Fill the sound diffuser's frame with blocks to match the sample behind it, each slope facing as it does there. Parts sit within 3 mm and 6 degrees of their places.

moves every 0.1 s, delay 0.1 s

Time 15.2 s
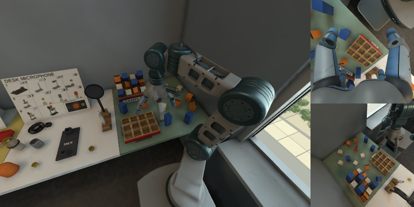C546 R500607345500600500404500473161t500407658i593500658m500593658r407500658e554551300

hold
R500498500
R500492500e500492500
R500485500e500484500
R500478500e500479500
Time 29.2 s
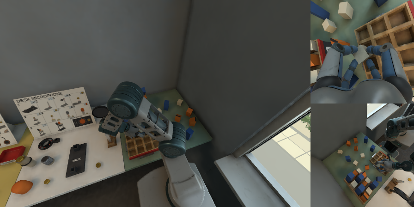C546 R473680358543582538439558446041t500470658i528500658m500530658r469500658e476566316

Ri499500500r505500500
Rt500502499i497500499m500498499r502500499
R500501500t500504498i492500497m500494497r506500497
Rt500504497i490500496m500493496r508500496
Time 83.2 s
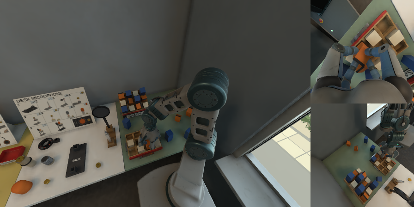C546 R490672332494600498468500595035t500473656i522500655m500527657r475500656e536552313

hold
hold
R499505500501500499500
R499510500502500498500
R499513500
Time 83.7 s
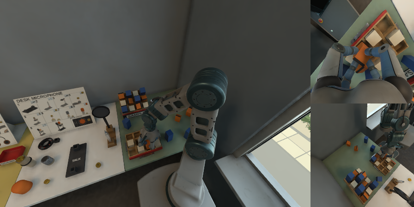C546 R489672332494600498468500595035t500473656i522500655m500527657r475500656e535552313

R500513500
R501510500i497499499m499488495r506499498
R500506500t500505498i498499499m499491496r505499498
R499503500t500502500i499500500m500497499r502500500
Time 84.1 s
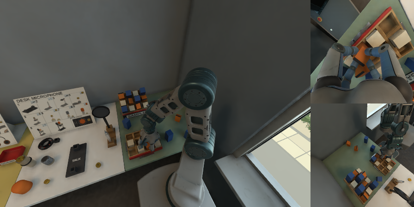C546 R489678332496600499468499595035t500473656i522500655m500527657r475500656e530553315

R500502500t500499500i501500500m500501500r499500500
Rt500497500i503500500m500503500r497500500
hold
hold
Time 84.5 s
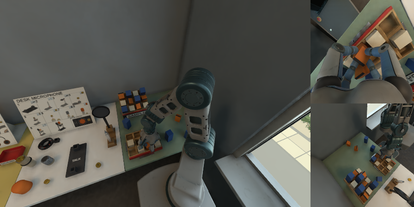C546 R489679332495600499468499595039t500471657i523500655m500529657r474500656e529554316

Rt500501500i503500501m500502500r498500500
Rt500499501i505500502r497500501
R500494500t500495501i510500502m500506501r492500501
R500484500t500494501
R503474503i507500501
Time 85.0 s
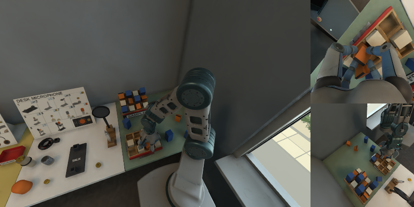C546 R490677332495600499468499595047t500467657i531500657m500533657r468500657e532553314

R508467508500499500500e534496486
R517469518500496499500
R528476528500492499500
R536486538500488499500
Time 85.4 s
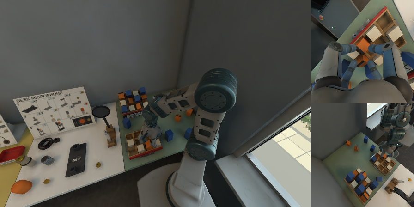C546 R493665336495600500466499594053t500464658i536500657m500536658r464500657e542551310

R542495544500484499500
R545502547501482498500
R546505548501480498500
R547506548501479498500
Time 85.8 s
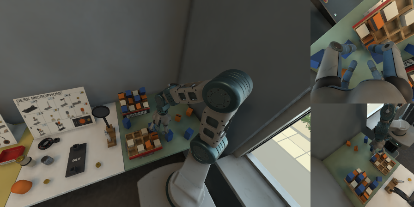C546 R509662353496600499446499584053t500464658i536500657m500536658r464500657e548551311

R547506548501479498500e509510524
R546506548502480498500
R545507546502481499500
R540508543502484499500
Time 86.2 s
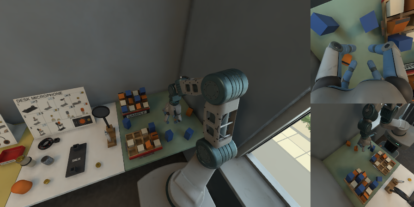C546 R529665373499600498423500564053t500464658i536500657m500536658r464500657e551555321

R534510536502488499500
R525511527502492499500
R515513517501496499500
R507511509
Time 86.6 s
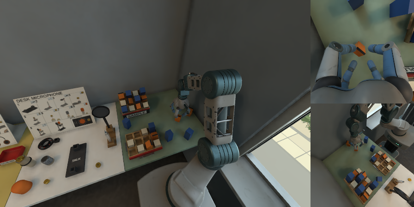C546 R545669389499600500412500548053t500464658i536500657m500536658r464500657e555562333

hold
hold
hold
hold
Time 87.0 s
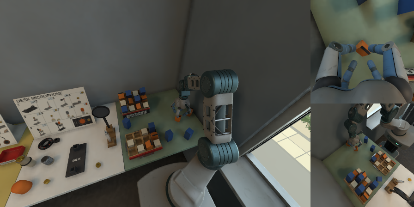C546 R546671391500600500412500548053t500464658i536500657m500536658r464500657e555562334

R500511501
R500521501501499500500t500506500i495500500m500493500r505500500
R500522501t500502500i499500500m500497500r501500500
R500516500t500505498i493500498m500492497r507500498
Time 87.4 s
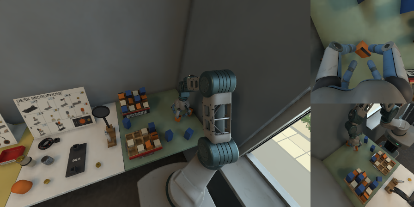C546 R546676391500600500412500547051t500465658i535500657m500535658r465500657e555564336

R500509499t500505500i495500500m500494500r504500500
R500505500i496500500m500495500
Ri498500501r502500501
Rt500498500i497500501m500501500r503500501
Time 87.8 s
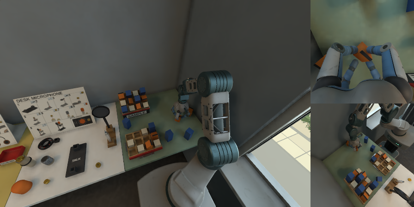C546 R546680391500600501412500547038t500471658i529500657m500528658r470500657e554566339

Ri496500501r504500501
Rt500501500i498500500m500499500r502500500
Rt500506499i496500498m500494498r504500498
Rt500509497i492500496m500489496r508500496
R499494500t500506498i494500497m500492497r505500497
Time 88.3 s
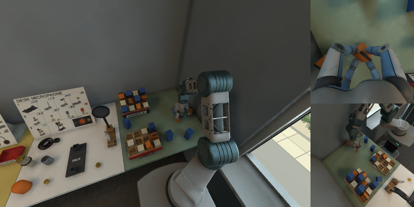C546 R546680391500600501412500547038t500471658i527500658m500528657r473500658e554566339

R499483500i494500497m500491497r504500498
R499470499t500506498r501500500
R498458499
R492453495499502500500i494500498m500490496
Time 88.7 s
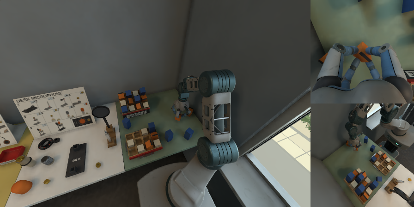C546 R546671391500600501412499547036t500472657i526500656m500527657r477500655e555561332

R483455489499505500500t500507497i493500497m501488495r502500499
R470464480500507499500t500508497i491500497m501487495r503500499
R458474471500510499500i491500496m501487494
R449485466500513500500m501486495e490491476
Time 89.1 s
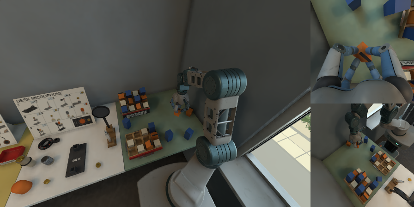C546 R539656386500600501415500552035t500473657i525500656m500527657r477500655e553556324

R445493464500515500500m501486494e489494482
R444498462500516500500m501486494
R442500461500517500500m501487494
R442500461500517499500t500509496m502487494
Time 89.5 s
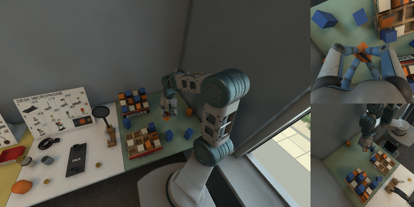C546 R516652372502600502428500569035t500473657i525500656m500526657r478500655e548553315

R443499462500517499500i492501497m502487494
R443501462500517500500m502487494r501501499
R443504462500516500500t500508497m502487494r501501500
R448511465500514500500m502487494r501501500
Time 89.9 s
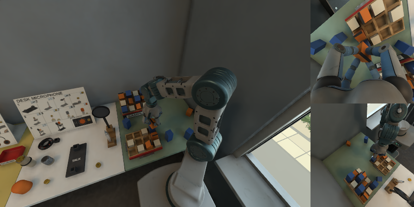C546 R490652353504600503450500586035t500473657i525500656m500527657r478500655e536552314

R455520470500512500500i492501497m502486494
R466529477499509500500i492501497m502486494r501501500
R478536485499507501500i492501497m502486494r500501500
R489535493500504501500i492501497m502486494r500501500e478511507
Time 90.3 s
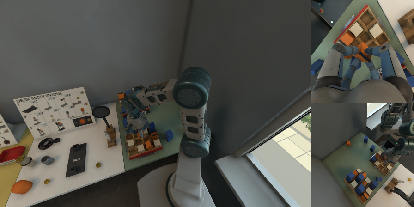C546 R474660342506600502463500593035t500473657i525500656m500527657r478500655e524554316

R497528498500502501500i492501497m503486494r500501500
R500517500i492501497m503486494r500501500
R500508500t500509496i492501497m503486494r500501500
R501502500i492501497m503486494r500501500
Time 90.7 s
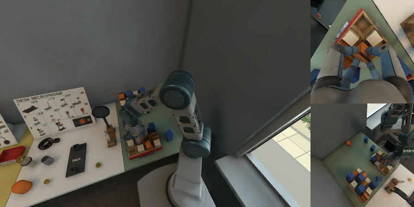C546 R470671340505600502467500594035t500473657i525500656m500527657r478500655e516557319

Ri491501497m503486494r500501500
Ri491501497m503486494r500501500
Ri491501497m503486494r500501500
R499505500502500497500i491501496m503486493r500501500
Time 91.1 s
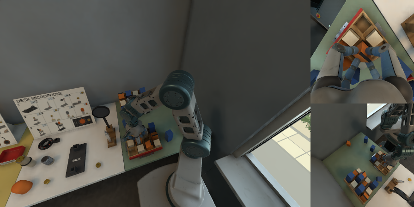C546 R471672340505600502467500594035t500473657i525500656m500527657r478500655e516557319

R499510500503500495500i491501496m503486493r500501500
R498512500503500496500i491501496m503486493r500501500
R500512500i492501497m503486494r500501500
R501509500i492501497m503486494r500501500
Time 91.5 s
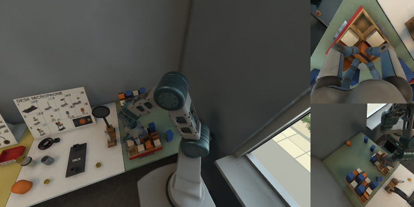C546 R470676341510599505467498594035t500473657i525500656m500527657r477500655e511559319

R500506500t500507498i494501498m502489496
R500503500t500502499i498500499m501496499
Rt500499500i501500500m500501500r499500500
Rt500497500i503500500m500503500r497500500
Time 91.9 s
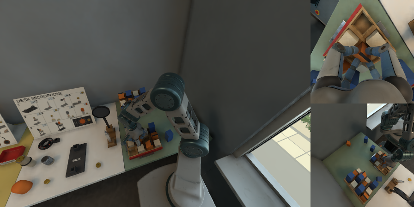C546 R470678341510599505467498594036t500472657i525500656m500527657r477500655e509560320

R500500500t500497500i503500500r496500500
Rr497500500
Rt500499500i502500500m500502500r497500501
Rt500499500i503500500m500502500r496500501
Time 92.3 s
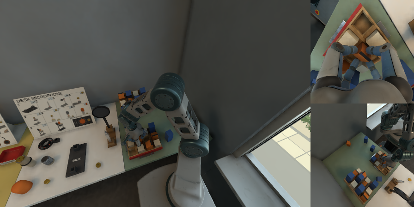C546 R470678341510599505467498594042t500469657i528500656m500530657r474500655e509560320

R500495500t500495500i507500501m500506500r491500502
R500485500i507500501
R504474502r493500501
R509467506
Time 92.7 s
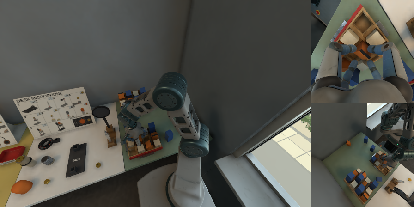C546 R471673341509599505467498594052t500464657i535500657m500535657r466500657e513558318

R519468513499499500500
R530475520499497500500
R542484527499495499500
R550492532499493499500
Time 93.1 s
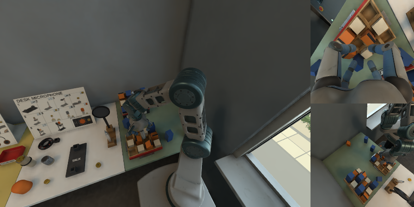C546 R483662349509599505463499593053t500464657i536500657m500536657r464500657e527554317

R554499535498491499500
R555502536498491499500
R555504535499490498500
R555504535499489498500
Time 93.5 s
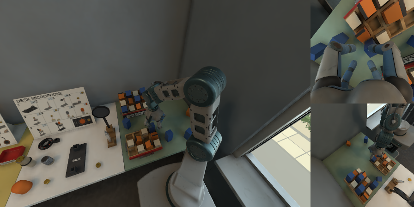C546 R506662363509600503451502587053t500464657i536500657m500536657r464500657e538554319

R555504535499489498500
R554504536498489499500
R554504535498489499500
R554504535499489498500e518510516
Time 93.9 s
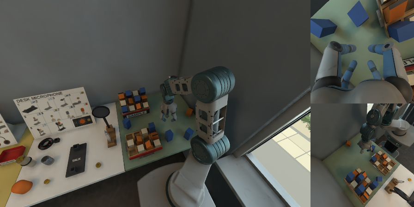C546 R526664376510599501439505579053t500464657i536500657m500536657r464500657e543555323

R554503535500490498500
R555503535500490498500
R553504535499491498500
R552505534499492498500
